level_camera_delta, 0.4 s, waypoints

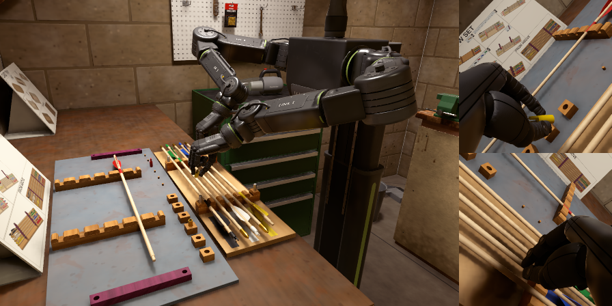R -63 364 965, 0 100 0, -90 0 -43, 0, tips 13 37 104, 20 45 105, 5 42 106, -8 34 51, -18 34 46. L -78 348 762, -29 96 -2, 95 29 11, 1, tips 13 -28 104, 14 -47 106, 6 -36 57, -8 -35 52, -17 -33 47. Base. Camera 445, 0 36 93, 100 -1 0

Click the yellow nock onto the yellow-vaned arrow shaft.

R505521492500500500501t500504499i500499500m500497499r500500500l500500500 L571502439535496515499t500496499i501504499m500500500r500500500l500500500 B500500500
